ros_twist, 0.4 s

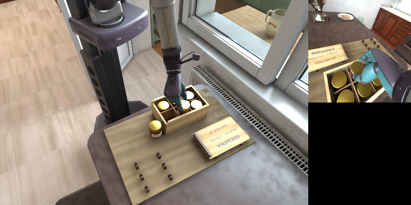R 481 9 131, 36 15 -92, 38 -93 0, 29, tips 15 16 124, 15 76 126, 6 45 62, -10 42 56, -22 41 51. Base. Camera 792 -482 817, -46 46 -76, 74 68 -4

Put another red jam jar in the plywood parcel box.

twist: {linear: {x: 0.001, y: 0.000, z: -0.060}, angular: {x: 0.00, y: 0.00, z: 0.00}}
gripper: {position: 0.014}
thumb: {thumb_x: 0.000, thumb_y: 0.000, thumb_z: 0.000}
index: {index_x: 0.000, index_y: 0.000, index_z: 0.000}
middle: {middle_x: 0.000, middle_y: 0.000, middle_z: 0.000}
ring: {ring_x: 0.000, ring_y: 0.000, ring_z: 0.000}
little: {little_x: 0.000, little_y: 0.000, little_z: 0.000}
cmd_vel: {linear: {x: 0.000, y: 0.000}, angular: {z: 0.000}}
